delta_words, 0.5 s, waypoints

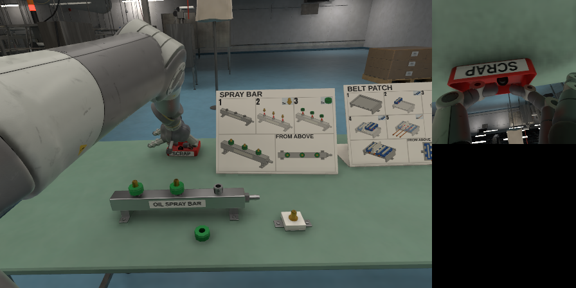R -167 431 925, -1 78 63, -97 -15 17, 20, tips 0 -23 158, 30 123 158, 0 20 160, -30 122 159. Base. Camera 458, -2 42 91, 100 4 0

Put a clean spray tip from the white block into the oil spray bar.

R right 2 up 67 near 25 tipaway 1 cw 6 tipleft 4 open 1t500499500i500501500m500500500r500502498 B500500500
